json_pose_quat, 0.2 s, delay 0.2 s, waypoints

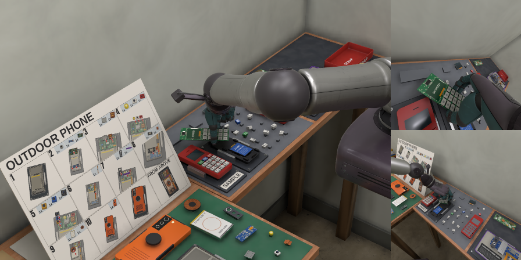R 533 81 58, 0 1 -100, 60 -80 -1, 50, tips 15 15 124, 24 80 125, 6 80 125, -10 43 56, -22 42 51. Base. Camera -335 1189 1071, 52 -62 -58, -78 -63 -2
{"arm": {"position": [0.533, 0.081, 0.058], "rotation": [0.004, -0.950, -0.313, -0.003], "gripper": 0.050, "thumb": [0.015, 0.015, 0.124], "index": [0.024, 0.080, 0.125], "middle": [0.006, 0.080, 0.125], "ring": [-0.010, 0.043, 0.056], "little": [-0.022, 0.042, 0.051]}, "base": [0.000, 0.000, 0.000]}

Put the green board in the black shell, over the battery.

{"arm": {"position": [0.465, 0.062, 0.057], "rotation": [-0.002, -0.999, -0.039, -0.002], "gripper": 0.036, "thumb": [0.015, 0.028, 0.122], "index": [0.023, 0.073, 0.125], "middle": [0.006, 0.074, 0.124], "little": [-0.021, 0.042, 0.051]}}
